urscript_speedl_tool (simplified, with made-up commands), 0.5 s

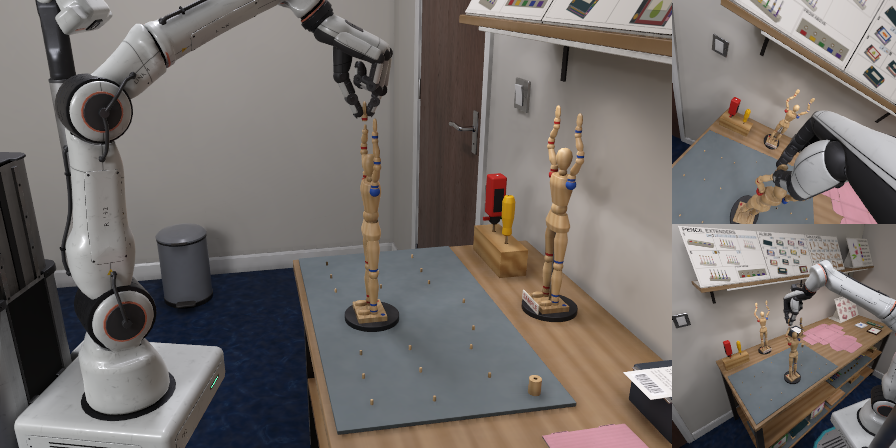R 51 233 1277, 4 99 11, 100 -4 2, 0, tips 20 54 176, 24 78 178, 9 64 89, -15 61 79, -31 60 72. Camera 697, -1 35 94, 100 3 0

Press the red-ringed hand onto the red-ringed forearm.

speedl(in_tool([-0.004, 0.001, 0.001, 0.00, 0.00, 0.00]), a=5)
rq_move(255)
set_thumb([0.000, 0.000, 0.000])
set_index([0.000, 0.000, 0.000])
set_middle([0.000, 0.000, 0.000])
set_ring([0.000, 0.000, 0.000])
set_little([0.000, 0.000, 0.000])
